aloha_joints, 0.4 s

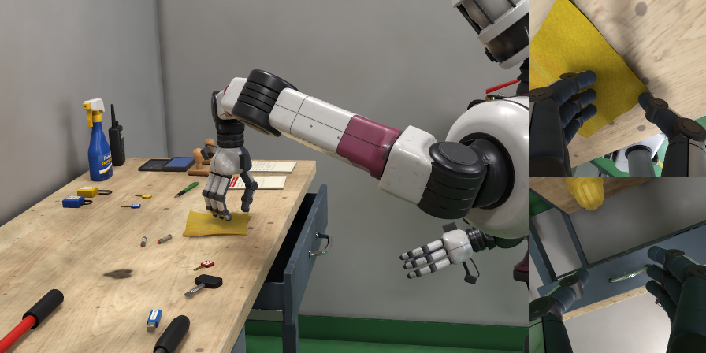R joints 36 56 119 119 -164 -14 -41, 527 -93 755, 59 72 -38, -66 69 29, 68, tips 0 -44 145, 23 42 147, 0 42 147, -23 42 147. L joints 128 29 51 64 -60 -77 121, 706 288 929, 0 1 -100, 13 -99 -1, 49, tips 0 34 145, 23 -33 146, 0 -33 146, -23 -33 146. Torso joints 135. Camera -675 1112 1451, 80 -53 -27, -56 -83 -4
[2.239, 0.509, 0.893, 1.109, -1.042, -1.347, 2.113, 0.39, 0.000, 0.034, 0.145, 0.023, -0.033, 0.146, 0.000, -0.033, 0.146, -0.023, -0.033, 0.146, 0.630, 0.974, 2.082, 2.084, -2.865, -0.239, -0.721, 0.54, 0.000, -0.044, 0.145, 0.023, 0.042, 0.147, 0.000, 0.042, 0.147, -0.023, 0.042, 0.147, 0.135]

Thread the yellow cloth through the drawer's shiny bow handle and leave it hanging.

[2.233, 0.506, 0.891, 1.107, -1.042, -1.340, 2.113, 0.40, 0.000, 0.035, 0.145, 0.023, -0.033, 0.146, 0.000, -0.033, 0.146, -0.023, -0.033, 0.146, 0.631, 0.974, 2.082, 2.084, -2.865, -0.238, -0.720, 0.55, 0.000, -0.044, 0.145, 0.023, 0.043, 0.147, 0.000, 0.043, 0.147, -0.023, 0.043, 0.147, 0.135]
